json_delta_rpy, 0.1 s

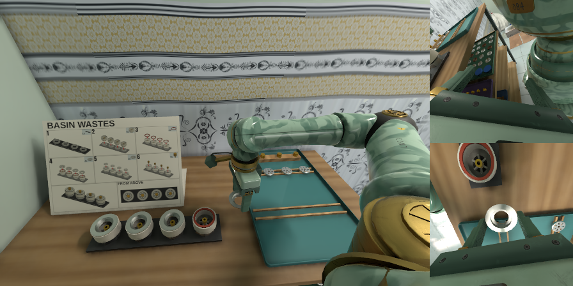R 370 -349 95, 0 0 -100, 86 -51 0, 65. L 272 37 -18, -35 -82 -45, -53 57 -63, 110. Base. Head -43 33. Camera 169 -61 505, 61 -57 -54, -68 -73 0

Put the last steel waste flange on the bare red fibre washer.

{"right": {"position": {"x": 8.7, "y": 22.1, "z": 0.1}, "rotation": {"roll": -0.1, "pitch": 0.2, "yaw": 0.6}, "grip": 0.54}}
